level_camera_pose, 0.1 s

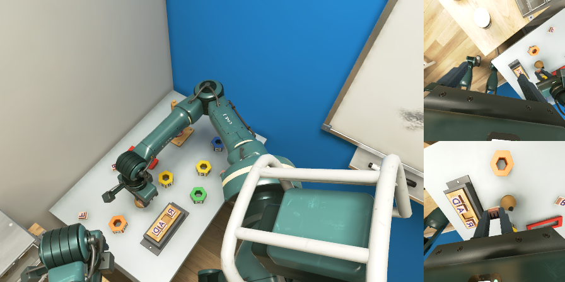R -182 915 408, 0 100 0, -79 0 61, 21. L -208 714 145, 0 100 0, -11 0 99, 110. Base. Camera 1018, 3 82 57, 100 -4 0
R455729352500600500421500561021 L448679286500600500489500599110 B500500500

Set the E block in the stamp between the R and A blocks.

R468730344500600499417501556016
